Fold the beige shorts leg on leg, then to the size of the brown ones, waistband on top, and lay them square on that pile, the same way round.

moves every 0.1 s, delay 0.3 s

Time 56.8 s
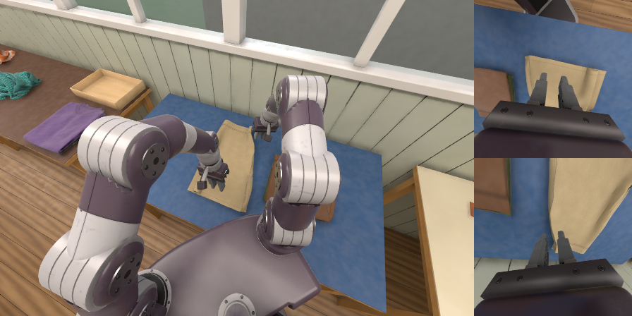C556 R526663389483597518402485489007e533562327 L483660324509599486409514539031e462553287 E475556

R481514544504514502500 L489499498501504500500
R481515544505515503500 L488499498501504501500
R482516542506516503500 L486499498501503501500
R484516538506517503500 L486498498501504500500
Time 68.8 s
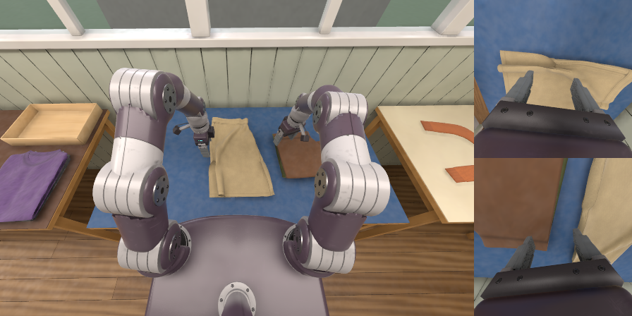C558 R554670378487599503413490452076e555572321 L469663364506600500499500600075e461556315 E500558

R479500495502482501500 L506506506500500498500
R480501495502483501500 L506506506
R480503495503483501500 L506507505500499498500
R481503496503483501500 L506507504
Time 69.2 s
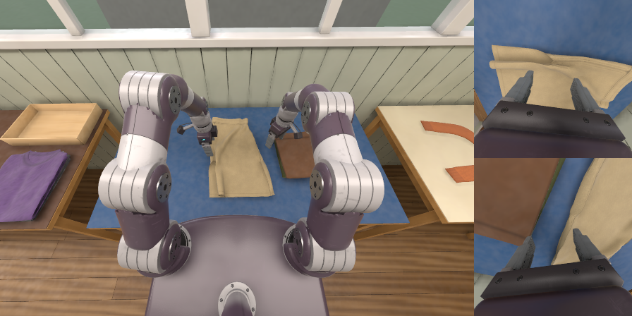C558 R544670376489599498429491430076e549572321 L472666367508600500499500600075e462559318 E500558

R482503496503483501500 L505507504501500498500
R483504496502484501500 L505507504
R484505496502484501500 L504508502500500498500
R486506496503484501500 L504507501
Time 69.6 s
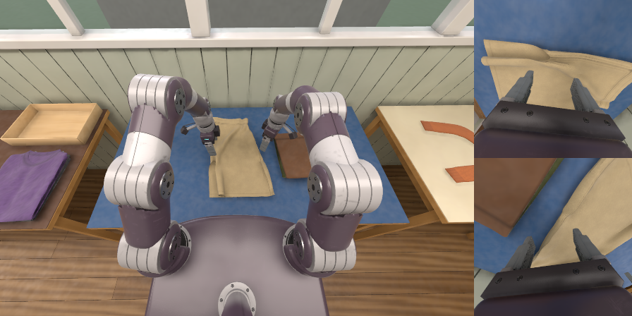C558 R535671374488599499449493414076e545572321 L475670370510599500499500600075e463562321 E500558

R487505497503485501500 L503507501
R489505497502485500500 L503507500501500499500
R490506497502485500500 L503508499
R492506498503486501500 L502508499500500499500
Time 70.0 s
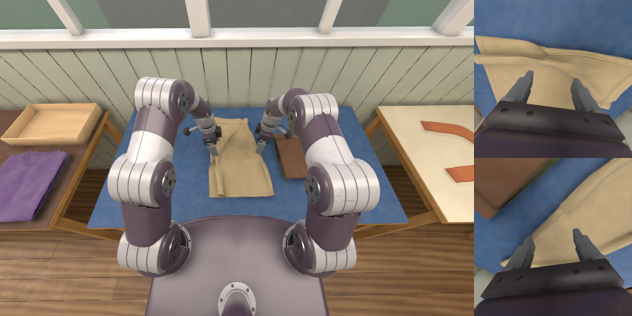C558 R529673373487599499469495405076e542573321 L477673371512599500499500600075e463565323 E500558

R494506498502488501500 L502508499
R495505498501491500500 L502508499
R496506499501495500500 L502507499
R496507499 L502507499
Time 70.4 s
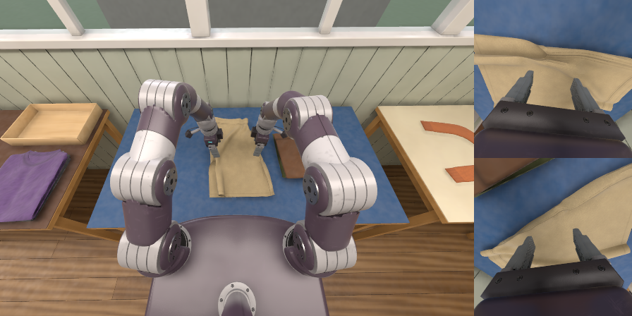C558 R524677372486599499493499400076e540575321 L478677371514599500499500600075e464568325 E500558

R497507499 L502508499
R497507499 L502508499
R498507499 L501507499
R498507499 L501506499
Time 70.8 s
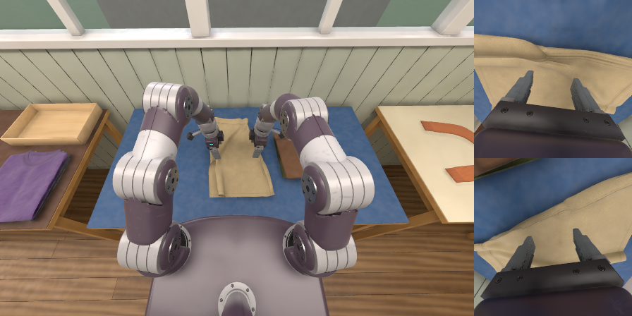C558 R522680372486599499502500400076e539577322 L479680371514599500499500600075e464570326 E500558

R498507499 L501506499
R499507499 L500506499
R499506499 L500505500
R499506499 L500505500
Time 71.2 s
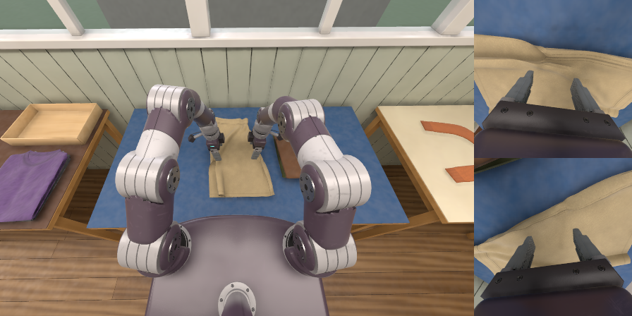C558 R521683372486599499502500400076e538579323 L479684371514599500499500600075e465573327 E500558

R500505499 L500504499
R500504499 L500503498
R500502499
L500500499
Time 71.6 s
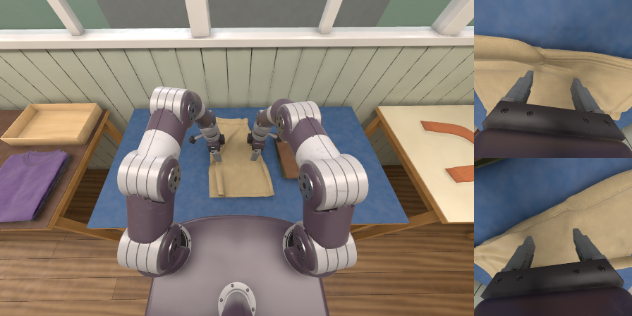C558 R521686372486599499502500400076e538581324 L480686372514599500499500600075e465575328 E500558

hold
hold
hold
hold
hold
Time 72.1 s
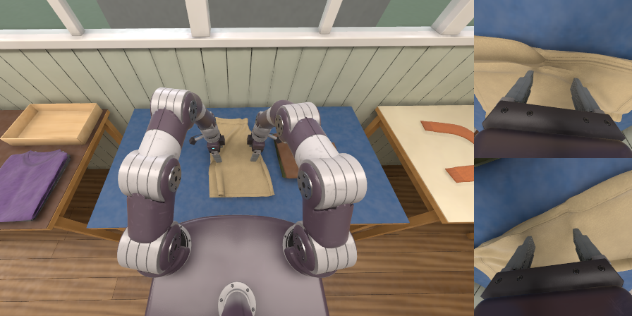C558 R521688372486599500502500400076e537582324 L480688372514599500499500600075e465576329 E500558

R501499499 L501499499
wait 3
R500500499 L500500499
R500502499 L500502499
R500504499 L500504499
R500505499 L500505499500499500500
R500505499 L500505499
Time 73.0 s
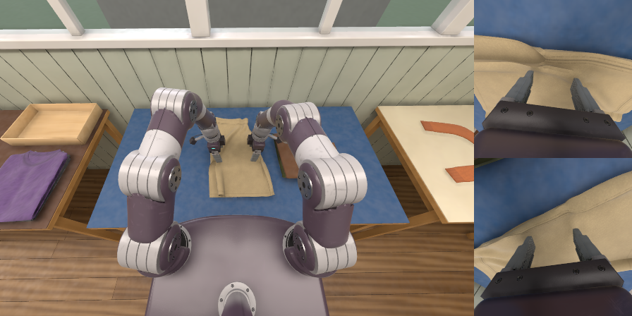C558 R521688372486599500502500400076e538582324 L480688372514599500499500600075e465576329 E500558

R500504499 L500505499
R500504499 L500505499
R500504499 L500505499
R501504499 L501504499
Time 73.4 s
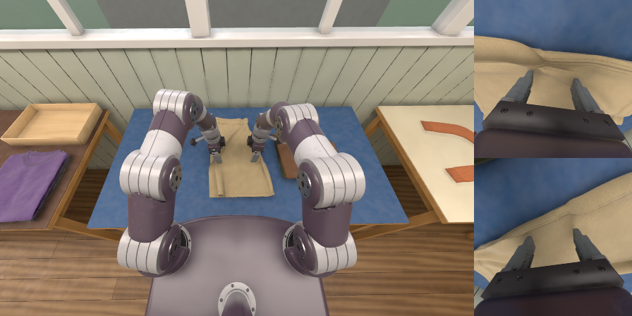C558 R521690372486599499502500400076e537584325 L480690371514599500498500600075e465577329 E500558

R501504498500501500500 L501504499
R500503498 L500503499
R500501499
L500500499
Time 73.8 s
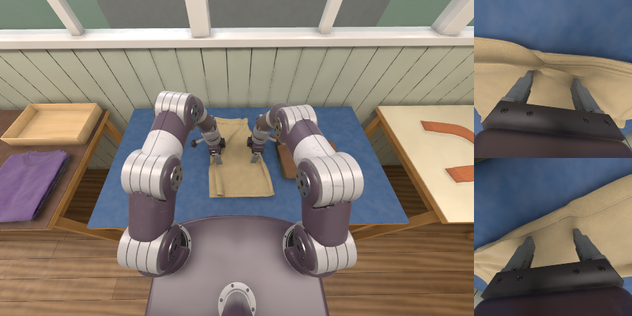C558 R521692372486599500502500400076e537585325 L480693371514599500498500600075e466579330 E500558

hold
hold
R500500499
R499501499 L500501499
R499503499 L500502499
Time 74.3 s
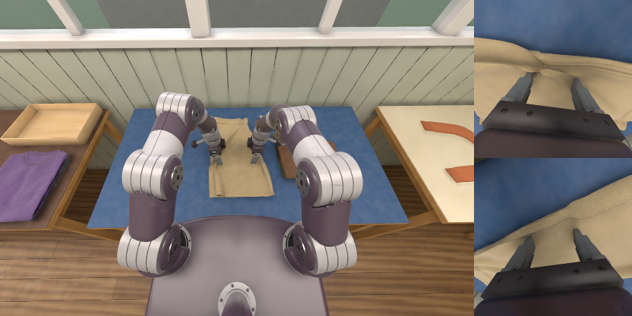C558 R521693372486599499501500400076e537586325 L480694371514599500498500600075e466580330 E500558

R500503499 L500502499
R500503499 L500502499
R499503499
R499503499 L501501500
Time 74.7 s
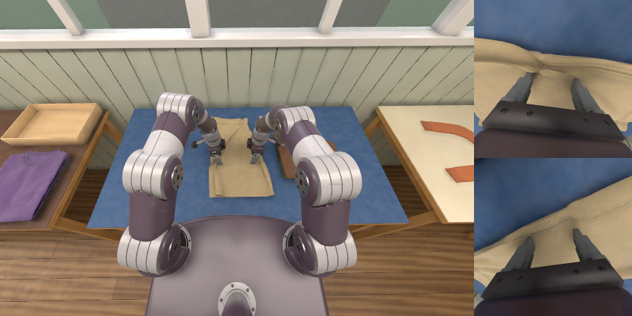C558 R521694372486599499501500400076e537587326 L480694371514599500498500600075e466581331 E500558

hold
R500503499 L500501499
L500502499
hold
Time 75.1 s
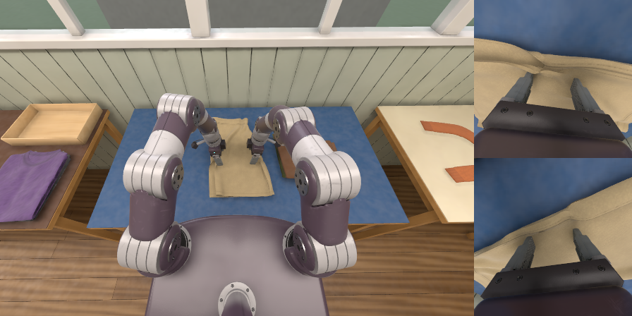C558 R521695372486599500501500400076e537587326 L480695372514599500498500600075e466581331 E500558

L500502500
hold
L500502499
hold
hold
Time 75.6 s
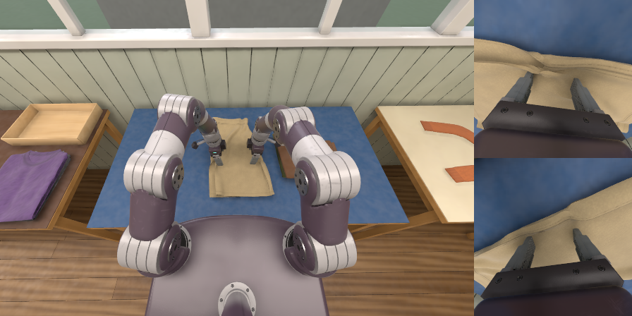C558 R521695373486599499501500400076e537588327 L480696372514599500498500600075e466582332 E500558

R499503499501500500490 L501502499500500500490
R499503499501500500490 L501502499500500500490
R500503499500500501490 L500503499500500500490
R500503499500500501490 L500503499500500500490
R500503499500500500490 L500502498499500500490
R500503498500500500490 L500502498499500499490
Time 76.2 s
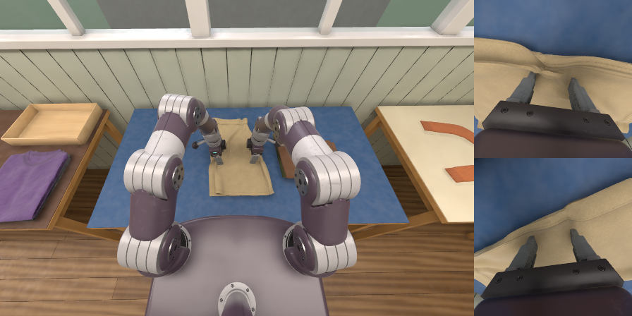C558 R521695373487599500501500400066e537588327 L480696372514599501498500600065e466582332 E500558

R500503498500500500490 L500503499500500499490
R500503498500500500490 L500503499500500500490
R500503499500500500490 L500503498500500500490
R500503499500500500490 L500503498500500500490
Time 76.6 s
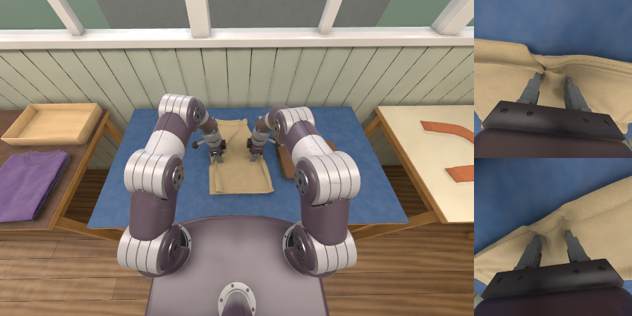C558 R521695373486599500501500400047e537588327 L480696372514599500498500600046e466582332 E500558

R500503498500500500490 L500503498499500500490
R500504498500500500490 L500503498499500500490
R500504498500499501490 L500502498500500500491
R500503498500499501490 L500503498500500500491
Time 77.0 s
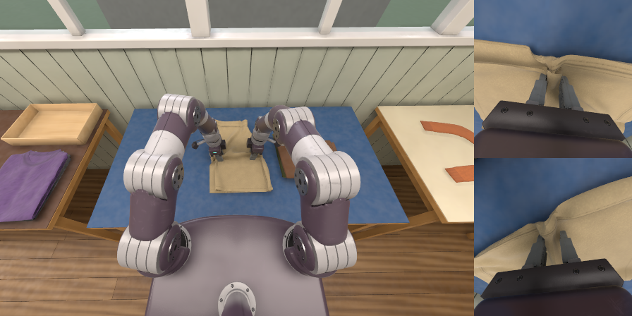C558 R521695373486599500501500400029e537588327 L480696372514599501498499600027e466582332 E500558

R500503497500500500492 L500503499500500500494
R500504497499501500493 L500503499499500500494
R500504497499500500494
R500503498499500500495 L500502499
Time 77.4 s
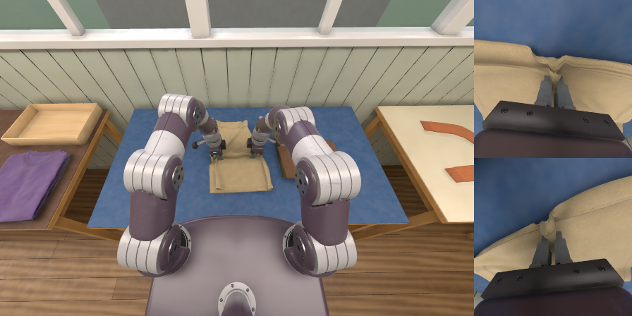C558 R521694373486599500502501400013e537588327 L480696372514599501498499600011e466582332 E500558

R500504497499500500495
L500503499
hold
R500503498
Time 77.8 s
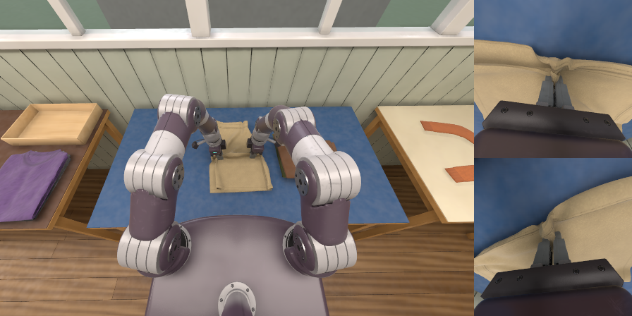C558 R521695373486599500501501400010e537588327 L480696372513599500498500600008e466582332 E500558

hold
R500504497
L500502499
hold
L500503499
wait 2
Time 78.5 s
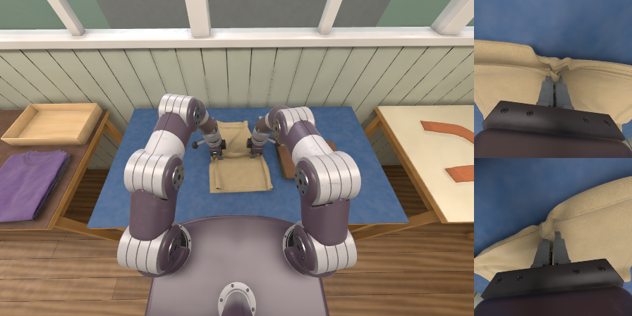C558 R521695373486599500501501400010e537588327 L480696372513599500498500600008e466582332 E500558

hold
hold
L500502499
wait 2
R500502498 L500501499
R500496498e500496501 L500495499e500495501
R500488498e500487501 L500487499e500487501
R500479498e500479500 L500478499e499479500
R500472497e500475499 L500472499e499475499
R500472498e500476499 L500473499e499476499
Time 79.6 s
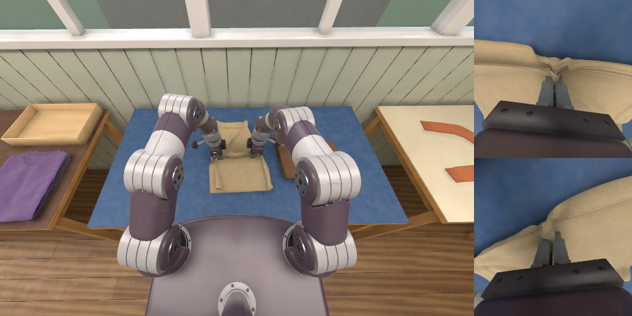C558 R521695372486599500501500400010e537588326 L480696371513599500498500600008e466582331 E500558

R500476499e500479501 L500476499e500478500
R500478500e500480501 L500478499e500479501
R500478500e500479501 L500477499e500479501
R500479499e500480501 L500479499e500481501
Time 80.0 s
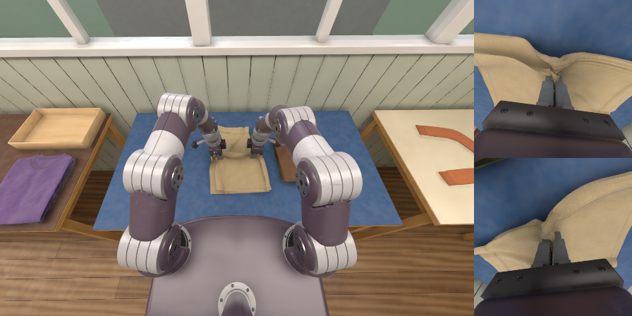C558 R521694372486599500501500400010e537587326 L480695371514599500498500600007e466581331 E500558

R500484499e500485502 L500484499e500485502
Re500492502
hold
hold
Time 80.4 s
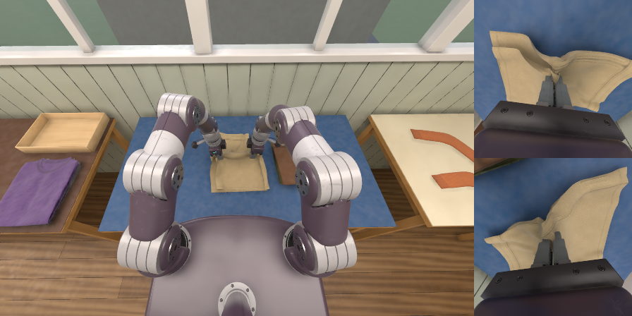C559 R521694372486599500501500400010e537587325 L480695371514599500498500600007e466581331 E500558

hold
hold
hold
R500497499 L500497499
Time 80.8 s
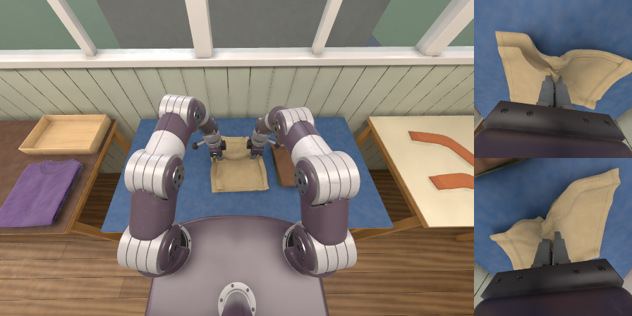C559 R521696372486599500501500400010e537588326 L480697371514599500498501600007e466582331 E500558

R500493499e500495500 L500493499e500495500
R500487499e500489500 L500487499e500489500
R500481499e500483500 L500481499e500483500
R500476498e500479500 L500476499e499479499
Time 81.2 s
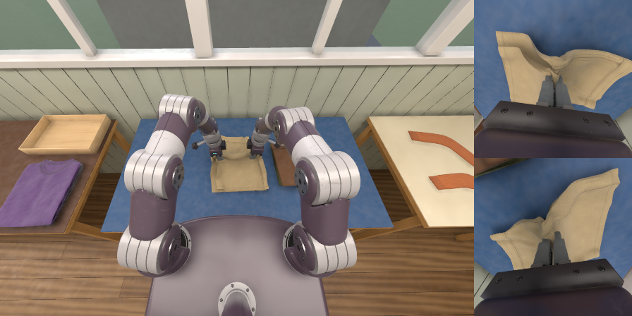C558 R521696372486599500501500400010e537588326 L480696371514599500498500600007e466582331 E500558

R501475498e500479499 L500475499e499478499
R500478499e500481500 L500478499e499480500
R500479500e500482501 L500480499e500481501
R500479500e500481501 L500479499e500481501
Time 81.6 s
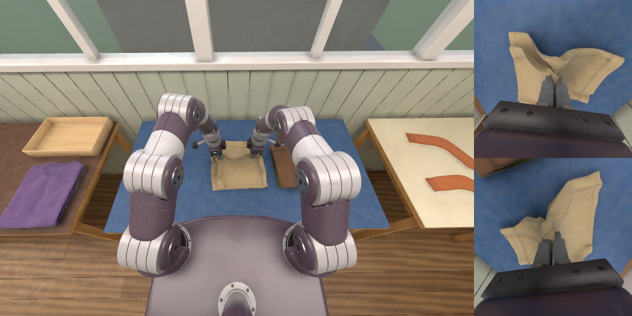C559 R521694372486599500501500400010e537587326 L480695371514599500498500600007e466581331 E500558

R500480499e500481501 L500480499e500481500
R500479498e500481501 L500479499e500481500
R500479498e500481500 L500479499e500481500
R500480499e500482501 L500480499e500482501
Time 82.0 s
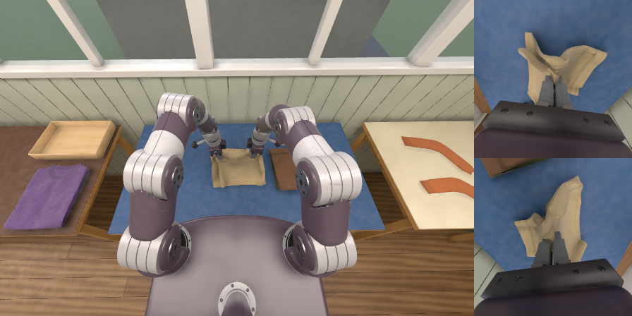C559 R521694372486599500501500400010e537586326 L480695371514599500498500600007e466580331 E500558

R500480499e500482501 L500479498e500481501
R500478499e500481501 L500478499e499480500
R500479499e500482501 L500480499e499482500
R500480499e500483501 L500481499e500483501
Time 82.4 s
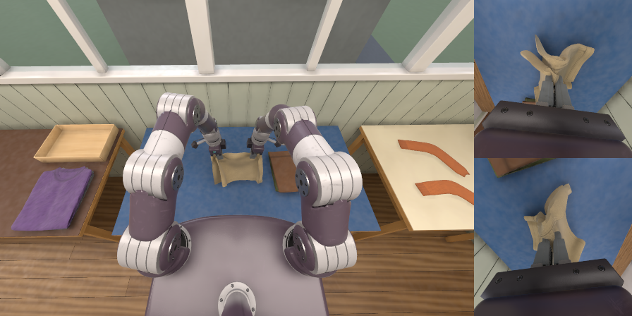C558 R521694372486599500501500400010e537586326 L480695371514599500498500600007e466581331 E500558

R500480499e500482501 L500480499e500481501
R500479499e500481501 L500478499e500480500
R501479499e500482501 L500479498e499481500
R501480498e500483500 L500481498e499483500
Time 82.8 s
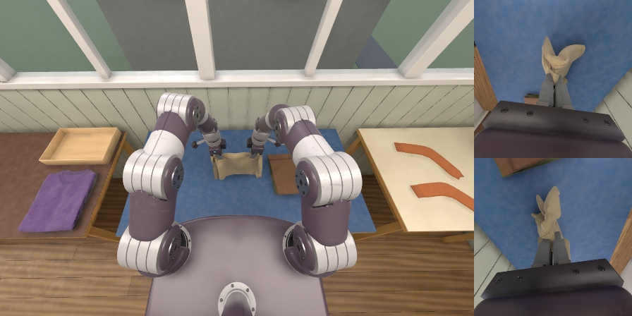C559 R521694372486599500501500400010e537585325 L480695371514599500498500600007e466580330 E500558

R500484498e500485501 L500484499e500486501
R500490499e499490503 L500489499e500490503
R500495499
hold
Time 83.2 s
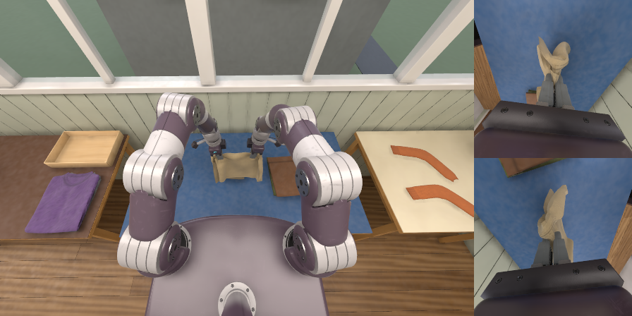C559 R521693372486599500501500400010e537586325 L480694371514599500498500600007e466581330 E500558

hold
hold
hold
hold
